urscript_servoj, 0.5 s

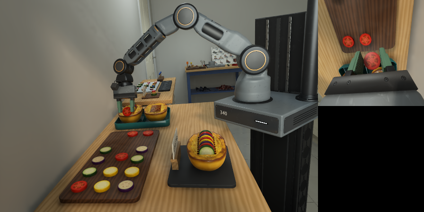R joints 44 47 81 21 55 72, 484 -332 972, 19 23 -95, 78 -62 1, 43. Torso joints 578. Base. Camera 902 586 1253, -52 -81 -27, -82 56 -10
servoj([0.7684, 0.8191, 1.4133, 0.3699, 0.9667, 1.2527])
rq_move(139)
set_torso([0.578])
set_base([0.000, 0.000, 0.0000])

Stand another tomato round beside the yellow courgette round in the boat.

servoj([0.8177, 0.8762, 1.3004, -0.2670, 0.9388, 1.5769])
rq_move(144)
set_base([0.000, 0.000, -0.0001])
